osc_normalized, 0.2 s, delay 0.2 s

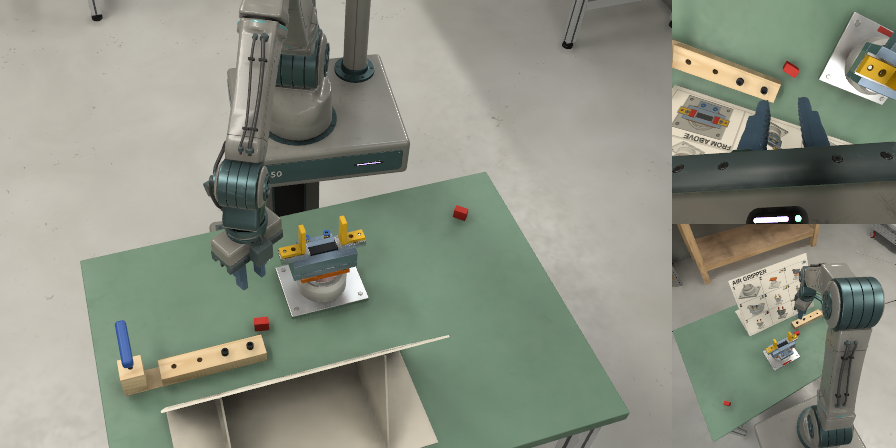R 511 -149 171, -1 1 -100, -56 83 1, 28. Base. Camera 1357 -195 1292, -63 14 -76, 19 98 3

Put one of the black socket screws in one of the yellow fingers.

[0.096, -0.123, -0.222, 0.000, -0.004, 0.159, 0.49, 0.000, 0.000, 0.000]
